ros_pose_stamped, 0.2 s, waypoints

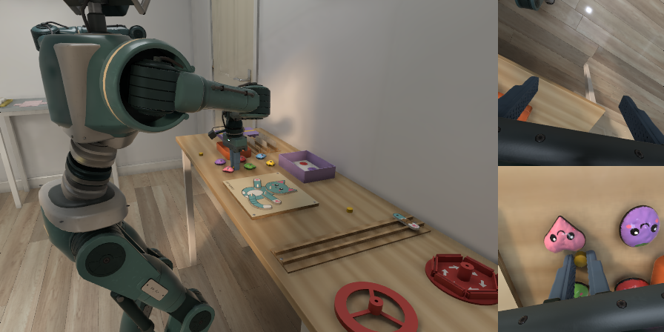R 479 74 9, 1 -1 -100, 16 99 -1, 17. L 309 460 267, 0 0 -100, 0 100 0, 110. Base. Camera -223 -841 469, 60 71 -37, 77 -64 1
right_pose: {position: {x: 0.4787, y: 0.0737, z: 0.0094}, orientation: {x: 0.082, y: 0.997, z: -0.004, w: 0.004}}
right_gripper: {position: 0.0166}
left_pose: {position: {x: 0.3086, y: 0.4601, z: 0.2671}, orientation: {x: 0.000, y: 1.000, z: 0.000, w: 0.000}}
left_gripper: {position: 0.1100}
base: {forward: 0.0000, left: 0.0000, turn_left: 0.000}

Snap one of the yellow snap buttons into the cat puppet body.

right_pose: {position: {x: 0.4787, y: 0.0737, z: 0.0244}, orientation: {x: 0.082, y: 0.997, z: -0.004, w: 0.004}}
right_gripper: {position: 0.0000}
base: {forward: -0.0002, left: -0.0001, turn_left: 0.000}
